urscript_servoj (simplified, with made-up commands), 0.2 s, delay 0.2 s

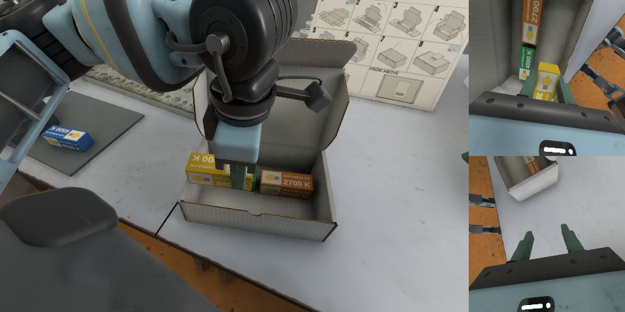R joints 145 42 -98 89 -52 77 -56, 560 -146 914, -9 49 -87, 98 18 0, 55. L joints 135 40 -79 126 -77 101 22, 409 149 879, 4 3 -100, -91 -41 -5, 36. Torso joints 246. Base. Head 33 48. Camera 228 43 1144, 56 37 -74, 55 -84 0
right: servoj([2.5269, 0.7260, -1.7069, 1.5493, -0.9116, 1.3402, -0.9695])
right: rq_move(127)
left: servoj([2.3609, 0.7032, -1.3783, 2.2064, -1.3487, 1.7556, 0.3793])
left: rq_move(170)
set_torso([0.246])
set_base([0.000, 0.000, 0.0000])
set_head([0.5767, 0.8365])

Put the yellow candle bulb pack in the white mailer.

left: servoj([2.3571, 0.6857, -1.3795, 2.1913, -1.3551, 1.7508, 0.3816])
left: rq_move(191)
